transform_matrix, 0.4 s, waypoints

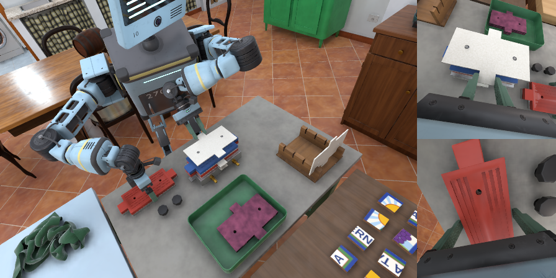R 490 -236 27, 1 0 -100, 97 25 1, 110. L 415 44 133, 62 15 -77, 25 -97 1, 35. Base. Camera 1068 -92 810, -66 17 -73, 39 91 -14
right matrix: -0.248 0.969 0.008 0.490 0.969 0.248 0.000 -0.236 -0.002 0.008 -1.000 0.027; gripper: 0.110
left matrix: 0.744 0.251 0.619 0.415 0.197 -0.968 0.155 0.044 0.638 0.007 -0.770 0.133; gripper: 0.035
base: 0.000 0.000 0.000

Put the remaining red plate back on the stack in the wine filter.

right matrix: -0.247 0.969 0.009 0.490 0.969 0.247 0.001 -0.236 -0.001 0.009 -1.000 0.027; gripper: 0.090
left matrix: 0.744 0.250 0.620 0.415 0.197 -0.968 0.155 0.043 0.639 0.007 -0.769 0.134; gripper: 0.025
